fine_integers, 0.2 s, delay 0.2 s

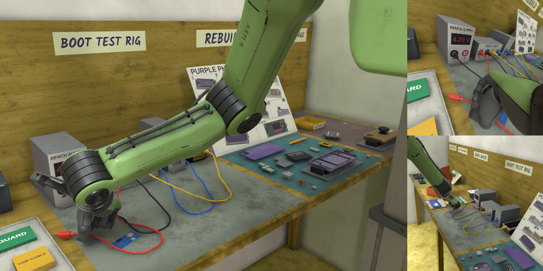R 289 -496 8, 25 -16 -95, -65 -76 -4, 0, tips 19 38 106, 22 51 108, 6 45 63, -10 43 56. Base. Camera 378 137 426, -47 -83 -32, -87 49 0
28878,-49603,801,28568,-10563,4529,0,1873,3820,10644,2154,5110,10838,648,4485,6277,-1004,4282,5560,0,0,0

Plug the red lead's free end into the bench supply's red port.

26102,-45467,960,29261,-10101,3406,0,1771,4113,10449,1950,4777,10625,649,4401,6496,-1004,4242,5790,1,0,-2
